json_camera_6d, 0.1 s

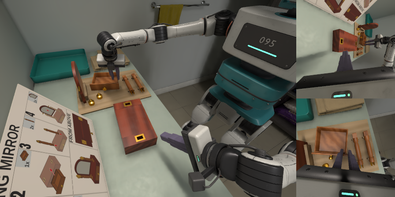R -190 -125 794, -7 43 90, 100 -1 8, 20. L 58 129 459, -52 -2 86, -34 -92 -22, 0. Base. Camera 1367, 6 -71 -70
{"right": {"position": [-0.190, -0.125, 0.794], "rotation": [-0.047, -0.903, 0.428, 0.996, -0.012, 0.084], "gripper": 0.020}, "left": {"position": [0.058, 0.129, 0.459], "rotation": [-0.788, 0.401, -0.468, -0.336, -0.916, -0.220], "gripper": 0.000}, "base": [0.000, 0.000, 0.000]}

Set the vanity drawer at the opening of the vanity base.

{"right": {"position": [-0.192, -0.125, 0.804], "rotation": [-0.051, -0.917, 0.395, 0.996, -0.015, 0.093], "gripper": 0.020}, "left": {"position": [0.058, 0.129, 0.459], "rotation": [-0.787, 0.399, -0.470, -0.335, -0.917, -0.217], "gripper": 0.000}, "base": [0.000, 0.000, 0.000]}
